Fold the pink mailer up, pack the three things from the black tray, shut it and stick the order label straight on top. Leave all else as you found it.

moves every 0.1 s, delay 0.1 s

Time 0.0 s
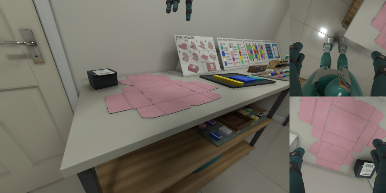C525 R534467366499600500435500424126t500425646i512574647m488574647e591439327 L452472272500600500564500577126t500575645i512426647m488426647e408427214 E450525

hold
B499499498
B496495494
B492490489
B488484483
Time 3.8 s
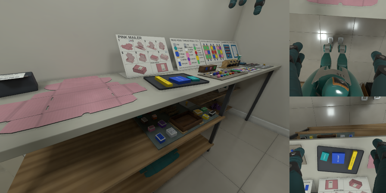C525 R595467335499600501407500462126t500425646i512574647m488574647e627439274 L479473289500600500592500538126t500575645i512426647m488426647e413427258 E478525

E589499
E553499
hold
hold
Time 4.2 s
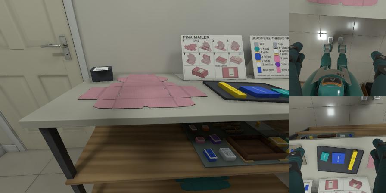C525 R628467293500600501400500498126t500425646i512574647m488574647e636439225 L503473293500600500600500503126t500575645i512426647m488426647e431427287 E499525

hold
hold
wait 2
R500498500 L500498500
R500490498501500500500e500494498 L500490499501500500500e502501500
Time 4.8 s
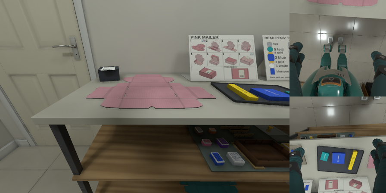C525 R629467291500600501400500500126t500425646i512574647m488574647e636439223 L505472293500600500600500501126t500575645i512426647m488426647e432427289 E500525

R500481497502500500500e499483494 L500481497502500500500e503498498
R500476498e497472492 L500477497e504493494
R500482500e494465493 L500483500e503493491
R500494502498500500500e491465494 L500495503498500500500e502500496
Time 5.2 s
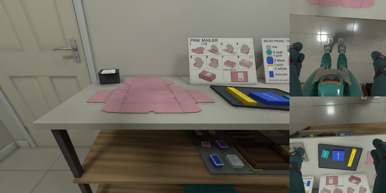C525 R629467289500600503400500500126t500425646i512574647m488574647e635436219 L505472291500600502600500501126t500575645i512426647m488426647e433432286 E500525

R501504503e493477497 L500504504e503508501
hold
L500500501500500500500
L500496499
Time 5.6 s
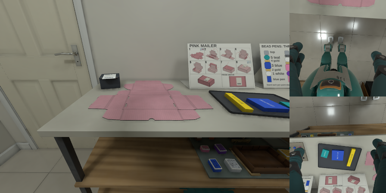C525 R629471290500600501400500499126t500425646i512574647m488574647e633434218 L505476292500600500600500501126t500575645i512426647m488426647e434438286 E500525

R501499498500501500500
hold
R502501501500499500500
R504503501501498500500
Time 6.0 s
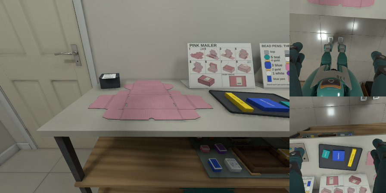C525 R629471290500600501400500499126t500425646i512574647m488574647e633434218 L504476292500600500600500501126t500575645i512426647m488426647e434438286 E500525

R506506501502496500500
R508508502502494500500
R510511504503492500500
R511514505504491500500
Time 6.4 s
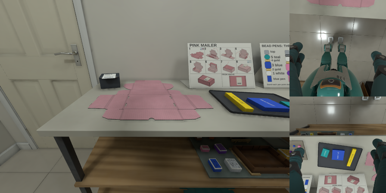C525 R632474291499600504400500493126t500425646i512574647m488574647e635437217 L504476292500600500600500501126t500575645i512426647m488426647e433438286 E500525

R511517506504489501500
R511520508504486500500e508516499
R509524511505484500500e507519500
R506528516506480499500e508525504
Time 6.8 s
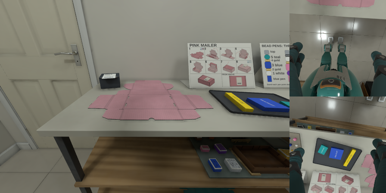C525 R637481294498600510403500475126t500425646i512574647m488574647e637444217 L504476292500600500600500501126t500575645i512426647m488426647e434438286 E500525

R503532518505479499500e507526507
R498531522506477498500e505525511
R493533525506474497500e503523513
R487534529506472497500e501524518 Le500502501
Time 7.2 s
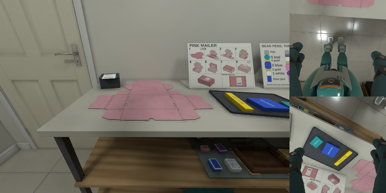C525 R637495303495599517417505445126t500425646i512574647m488574647e639455221 L505476292500600500600500501126t500575645i512426647m488426647e434439286 E500525

R480531533507470496500e499523521 Le499499499
R473530535507467494500e496520525
R466530537507465493500e494519527
R460524540508463492500e491516530
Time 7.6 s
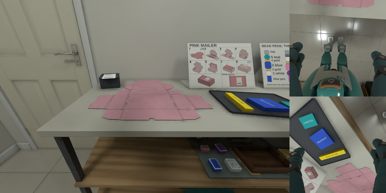C525 R625510320493597524458519411126t500425646i512574647m488574647e638465232 L505476292500600500600500501126t500575645i512426647m488426647e434438285 E500525

R455523539508463491500e489514532
R451513539509462489500e486507532
R447512536509461488500e484505534
R445506535510462487500e482500533
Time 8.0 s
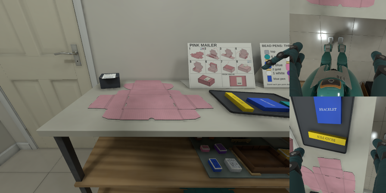C525 R607517335492595531509531406126t500425646i512574647m488574647e632469247 L504476292500600500600500501126t500575645i512426647m488426647e434438286 E500525

R445505531510463486500e480498532
R445498529510463485500e479493530
R447497524510465485500e479491528
R450496521510467485500e479490526
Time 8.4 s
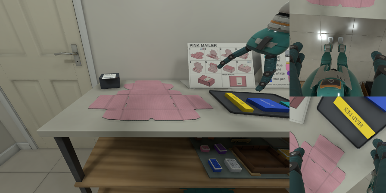C525 R583518348493591540564535432126t500425646i512574647m488574647e622467261 L505476292500600500600500501126t500575645i512426647m488426647e434439286 E500525

R455492518509470485500e480487522
R459493514508473485500e480487520
R463493511508475486500e482487516
R468492510507478488500e484488513
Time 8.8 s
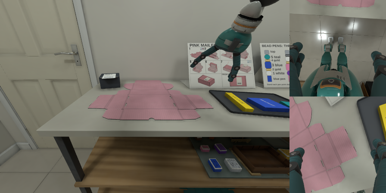C525 R561515356493586550595521476126t500425646i512574647m488574647e614461270 L504476292500600500600500501126t500575645i512426647m488426647e434438286 E500525

R474493508506482489500e486489511
R480495505505486491500e489491508
R484495504504489493500e491492506
R490496503503492495500e494494504
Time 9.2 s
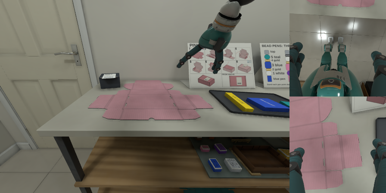C525 R552513359493583555600509498126t500425646i512574647m488574647e608457274 L504476292500600500600500501126t500575645i512426647m488426647e434438285 E500525

R495500501
R498499500500499500500
hold
R500500500500500500500
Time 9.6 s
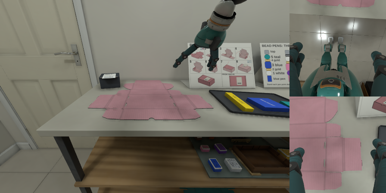C525 R550512359493583556600506504126t500425646i512574647m488574647e607456274 L505476292500600500600500501126t500575645i512426647m488426647e434438286 E500525

hold
R500502501t500506500i500494500m500494500 L498503504500499499500e495498499
R501505503t500512500i500488500m500488500 L491512516501498496500e481499497
R500509507 L483522530503496492500e469509497
